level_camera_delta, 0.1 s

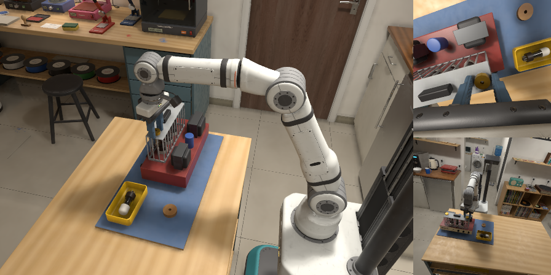R -148 646 790, 0 100 0, -45 0 -90, 34. Base. Camera 1698, 1 65 76, 100 -2 0

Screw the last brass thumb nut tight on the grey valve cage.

R500500500500500500480 B500500500
